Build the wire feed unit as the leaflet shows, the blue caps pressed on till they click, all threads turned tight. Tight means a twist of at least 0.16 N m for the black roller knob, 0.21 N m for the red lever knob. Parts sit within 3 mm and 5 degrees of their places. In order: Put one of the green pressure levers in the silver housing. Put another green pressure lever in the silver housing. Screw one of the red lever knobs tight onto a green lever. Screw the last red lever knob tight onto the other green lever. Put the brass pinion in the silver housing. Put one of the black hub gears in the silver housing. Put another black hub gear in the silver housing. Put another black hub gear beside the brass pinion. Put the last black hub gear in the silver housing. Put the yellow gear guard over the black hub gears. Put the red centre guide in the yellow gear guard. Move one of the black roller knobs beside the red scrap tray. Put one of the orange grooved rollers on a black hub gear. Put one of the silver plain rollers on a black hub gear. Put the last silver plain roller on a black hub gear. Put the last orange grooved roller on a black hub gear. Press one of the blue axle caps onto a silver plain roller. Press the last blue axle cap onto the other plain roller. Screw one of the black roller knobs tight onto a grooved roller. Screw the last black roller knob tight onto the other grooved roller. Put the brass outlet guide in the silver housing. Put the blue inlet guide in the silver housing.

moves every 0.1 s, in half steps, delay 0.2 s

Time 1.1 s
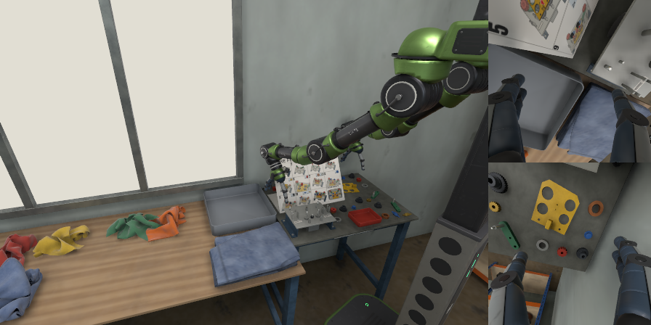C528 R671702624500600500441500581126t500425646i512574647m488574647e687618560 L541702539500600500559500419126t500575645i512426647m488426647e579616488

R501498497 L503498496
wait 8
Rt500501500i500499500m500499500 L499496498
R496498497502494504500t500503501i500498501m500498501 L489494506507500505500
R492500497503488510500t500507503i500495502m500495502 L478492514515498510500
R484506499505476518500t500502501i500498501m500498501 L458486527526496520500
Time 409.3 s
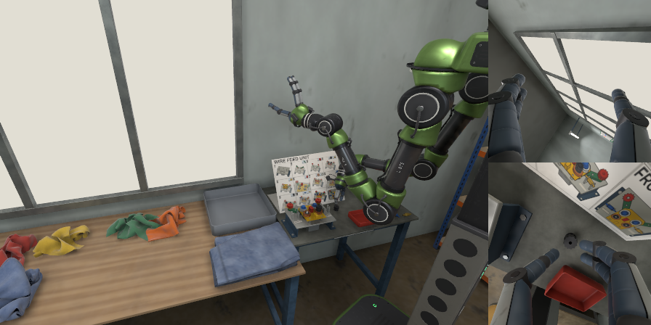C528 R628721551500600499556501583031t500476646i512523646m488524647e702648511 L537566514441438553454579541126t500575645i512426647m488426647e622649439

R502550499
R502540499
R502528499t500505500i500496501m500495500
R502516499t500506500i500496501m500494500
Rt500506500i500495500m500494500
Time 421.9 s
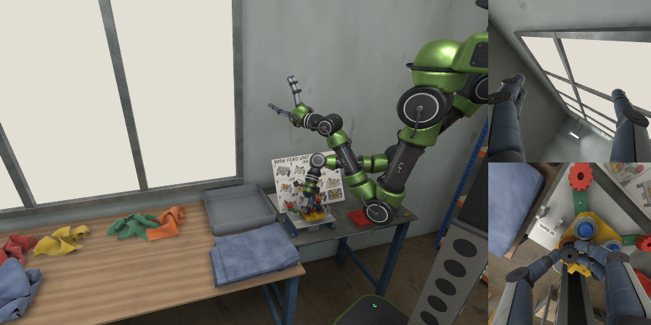C528 R576704510501600500569499572018t500480645i512515646m488516646e673638506 L536566514441438553454579541126t500575645i512426647m488426647e622649439

R503494496500598504500t500504499i500497499m500497499
R503494496500550504500t500499500i500501500m500501500
R503496496501484502500t500498500i500503500m500502500
R502496499501430502500t500498500i500503500m500503500
R502498499501388502500
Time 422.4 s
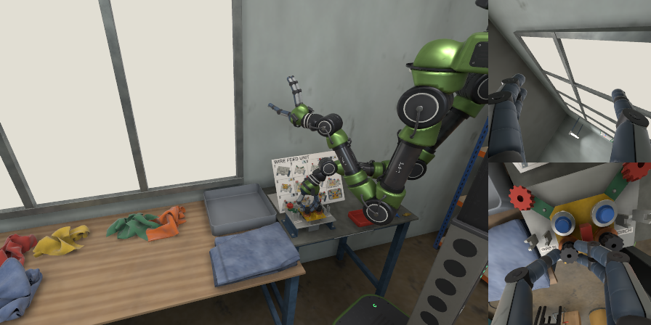C528 R576704510500600499599500510022t500478645i512516646m488517646e679642502 L537566514441438553454579541126t500575645i512426647m488426647e622649439

R500498500501366502500
R500498500499354503500
R500496500498350501500t500501500m500499500
R500496500498348501500t500504500i500497500m500496500
R499496498498352501500
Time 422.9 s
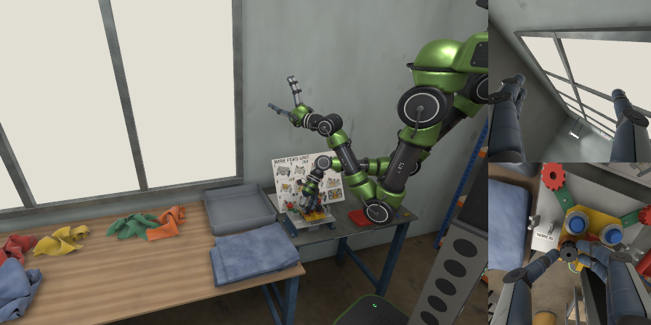C528 R576704510500600501564499577026t500476645i512518646m488519646e670636507 L536566514441438553454579541126t500575645i512426647m488426647e622649439

R502496499497414499500t500502500
R504496498497504499500t500504498m500498499
R504496500497584499500t500511496i500494498m500492497
R504496500500628500500t500513495i500491497m500490496
R506496499498644501500t500510496i500493497
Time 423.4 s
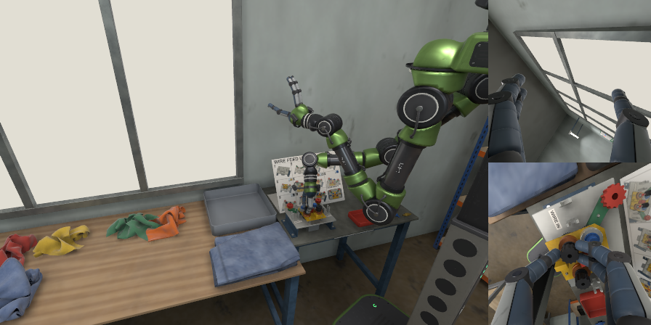C528 R576704510500600500510500600021t500479645i512516646m488517647e662631509 L536566514441438553454579541126t500575645i512426647m488426647e622649439

R505496497498650501500t500512495i500493497
R504496498499648503500t500514495i500492497m500489496
R503496496499644503500t500515495i500491497
R503494496500620504500t500508497i500496498m500495498
R503494496500578504500t500499500i500501500m500501500
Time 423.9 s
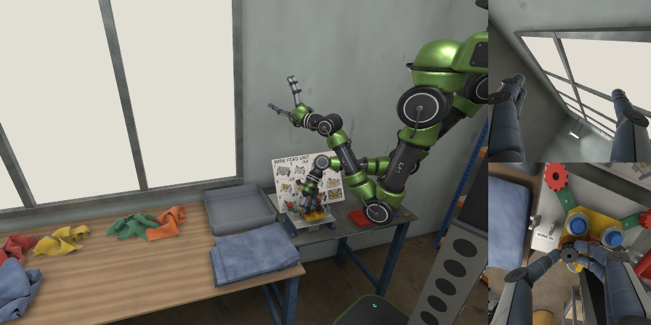C528 R576704511502600500587499549019t500480644i512515646m488516646e677640504 L536566514441438553454579541126t500575645i512426647m488426647e622649439

R503496496500518504500t500498500i500502500m500502500
R501496497501454502500t500498500i500502500m500502500
R502498499501406502500
R500498500501374502500
R500498500501360502500
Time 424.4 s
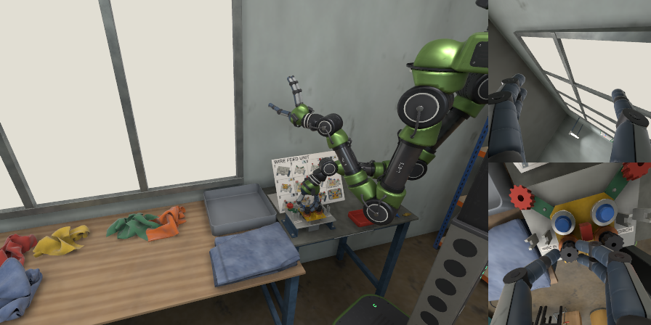C528 R576704510500600500597500523024t500477645i512517646m488518646e678641503 L537566514441438553454579541126t500575645i512426647m488426647e622649439

R500498500499352503500
R500496500498350501500t500503501i500498501m500497501
R500496500498348501500
R502494499497362499500t500503501
R504494498497404499500t500503499i500497499m500497499
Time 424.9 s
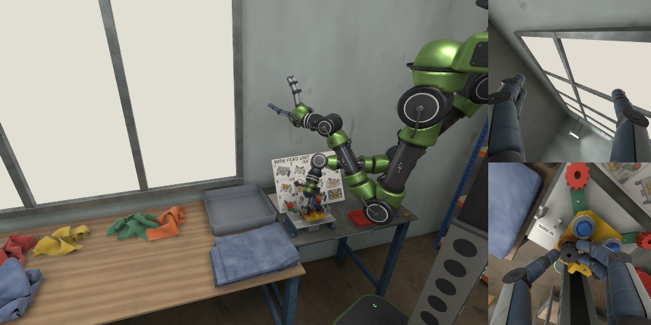C528 R576704510500600501537499593023t500478645i512517646m488517647e665633509 L536566514441438553454579541126t500575645i512426647m488426647e622649439

R504496498497448499500t500510496i500493497m500493497
Rt500515494i500488495m500488495
Rm500488495
Rt500512496i500490497
Rt500510496i500491497m500490496
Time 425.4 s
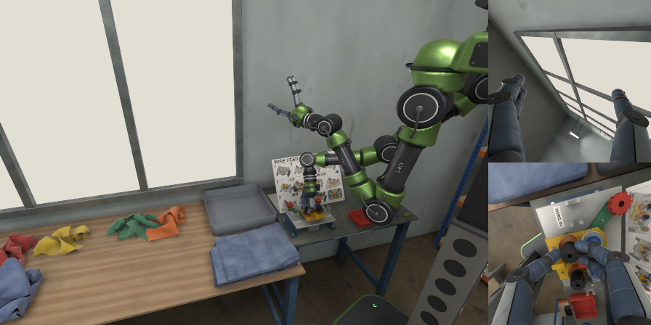C528 R576704510499600500485500599019t500480645i512516646m488516647e656625510 L536566514441438553454579541126t500575645i512426647m488426647e622649439

R503496501500532500500
R503496501500578500500
R504496500500618500500
R504496500500640500500
R504496498498648501500t500512496
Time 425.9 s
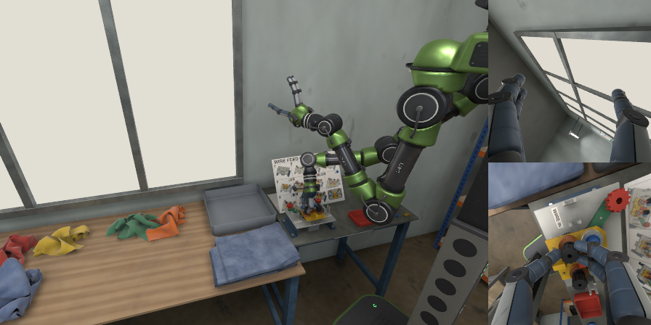C528 R576704510500600500507500600019t500480645i512515646m488516646e662631510 L536566514441438553454579541126t500575645i512426647m488426647e622649439

R504496498498650501500t500514495i500491497m500489496
R504496498499648503500t500515494i500489496m500488495
R503496496499642503500t500516494m500487495
R503494496500618504500t500508497i500494498m500493498
R503494496500576504500t500499500i500501500m500501500
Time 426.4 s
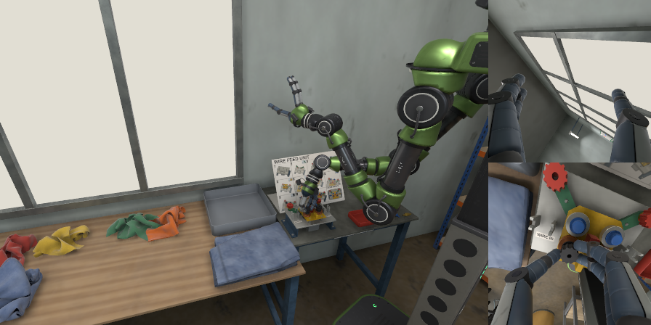C528 R576704510501600500588499548019t500480644i512515646m488515646e677640504 L536566514441438553454579541126t500575645i512426647m488426647e622649439

R501496497502518504500t500498500i500502500m500502500
R502496499501454502500t500497500i500503500m500503500
R502498499503404501500
R503498501502374499500
R500498500501358502500
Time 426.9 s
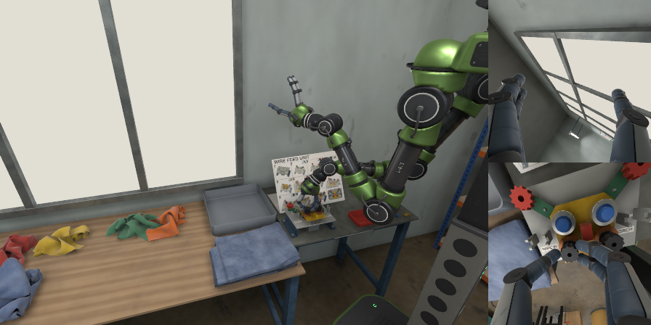C528 R576704510500600500597500523025t500477645i512518646m488518647e678641503 L537566514441438553454579541126t500575645i512426647m488426647e622649439

R500498500498352501500t500501500i500504500m500503500
R500498500496350502500t500503501i500498500m500497500
R501496497497348499500
R503496496497376499500t500504500
R504496498497458499500t500502499i500500499m500499499
